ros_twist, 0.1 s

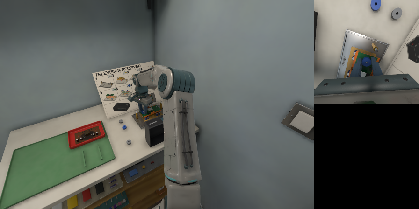R 638 -151 904, 0 0 -100, 90 45 0, 26. Base. Camera -1 107 1483, 69 -39 -61, -49 -87 0

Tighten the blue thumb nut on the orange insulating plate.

twist: {linear: {x: 0.000, y: 0.000, z: 0.000}, angular: {x: 0.04, y: 0.03, z: -1.11}}
gripper: {position: 0.020}
cmd_vel: {linear: {x: 0.000, y: 0.000}, angular: {z: 0.00}}
